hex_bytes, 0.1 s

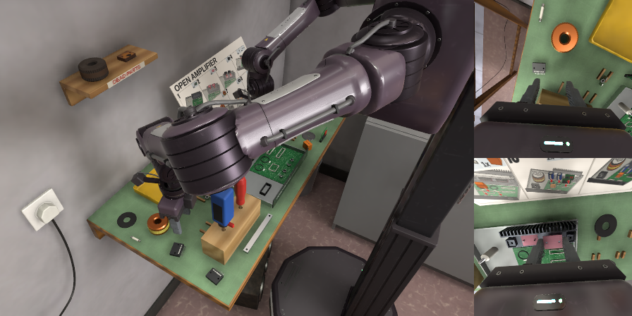R 68 747 888, 0 100 1, 52 -1 85, 38. L -149 715 518, 0 100 0, 25 -1 97, 52. Base. Camera 804, 0 69 72, 100 1 0

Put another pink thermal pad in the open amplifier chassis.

8057F7806800800800B4482D77889F7F08007F085D800800800
